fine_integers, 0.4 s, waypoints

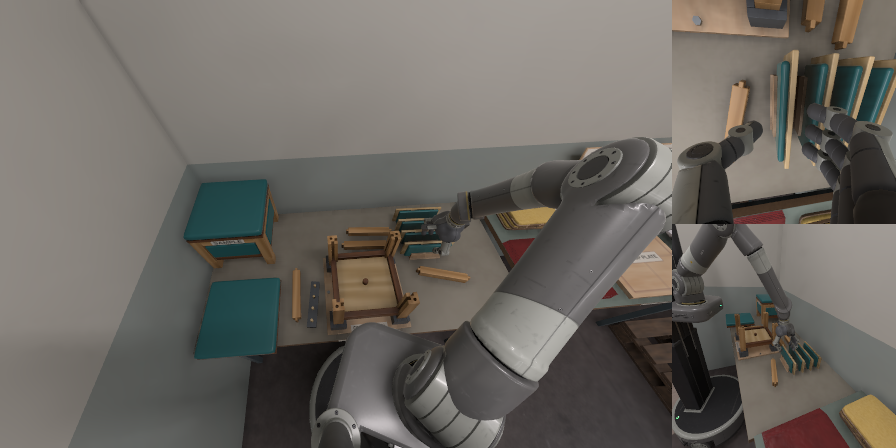R 607 -40 149, 15 7 -99, 92 36 16, 57, tips 0 -41 176, 30 38 178, 0 39 178, -30 38 178. Base. Head 19 55. Camera 10 179 962, 55 18 -82, 32 -95 0
60706,-3984,14949,17114,25227,2153,5652,0,-4096,17555,3034,3821,17805,0,3886,17795,-3034,3811,17793,0,0,0,3243,9527

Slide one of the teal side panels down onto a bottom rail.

61899,-4006,14736,17017,25145,2216,5674,0,-4113,17551,3034,3815,17802,0,3947,17772,-3034,3844,17799,7,0,-1,3243,9528
